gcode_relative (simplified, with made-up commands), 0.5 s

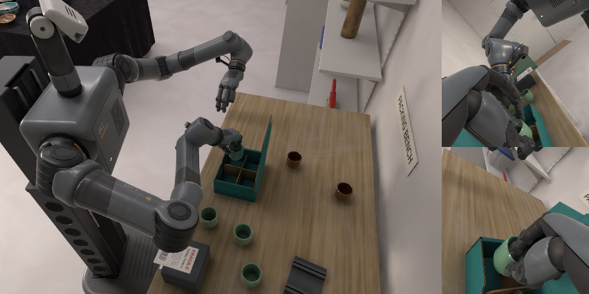R 475 124 122, 12 6 -99, 75 65 13, 1, tips 17 39 123, 24 57 124, 6 56 125, -14 43 56. L 449 258 224, -10 -38 -92, 23 89 -40, 60, tips 17 -9 124, 27 -85 125, 6 -85 125, -13 -41 67. Base. Camera 475 -647 941, -3 69 -72, 100 4 0

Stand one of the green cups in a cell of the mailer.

T1 G91 G1 X-1.1 Y-0.6 Z-49.1 A0.4 B-0.5 C-0.1 S0.0
T2 G91 G1 X0.0 Y0.0 Z0.0 A0.0 B0.0 C0.0 S59.8
